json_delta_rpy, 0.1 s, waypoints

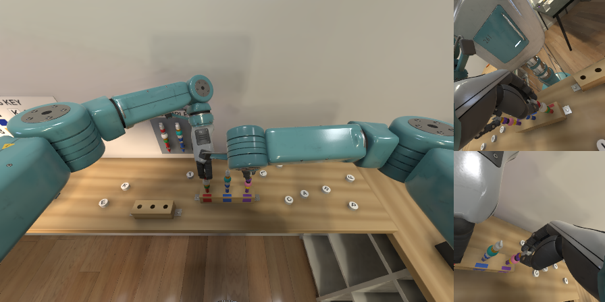R 452 -65 142, 0 0 -100, 90 -43 0, 7, tips 15 35 124, 24 56 126, 7 57 125. L 456 64 142, 0 -1 -100, 97 26 0, 6, tips 16 -36 124, 23 -57 125, 7 -57 125. Base. Head 0 45. Camera 136 0 547, 71 0 -71, 0 -100 0

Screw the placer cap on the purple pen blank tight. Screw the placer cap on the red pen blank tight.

{"right": {"position": {"x": -0.3, "y": 0.0, "z": 0.3}, "rotation": {"roll": 0.0, "pitch": 0.0, "yaw": 2.0}, "grip": 0.04, "thumb": {"thumb_x": 1.0, "thumb_y": 2.0, "thumb_z": 0.1}, "index": {"index_x": 0.1, "index_y": -1.3, "index_z": 0.1}, "middle": {"middle_x": 0.0, "middle_y": -1.4, "middle_z": -0.4}}, "left": {"position": {"x": 0.9, "y": 0.1, "z": 0.0}, "rotation": {"roll": 0.5, "pitch": 0.0, "yaw": 2.0}, "grip": 0.04, "thumb": {"thumb_x": 0.0, "thumb_y": -1.0, "thumb_z": 0.0}, "index": {"index_x": 0.0, "index_y": 0.0, "index_z": -1.0}, "middle": {"middle_x": 0.0, "middle_y": 0.0, "middle_z": 1.0}}, "base": {"forward": -0.5, "left": 0.3, "turn_left": 0.0}, "head": {"pan": -0.3, "tilt": 0.0}}
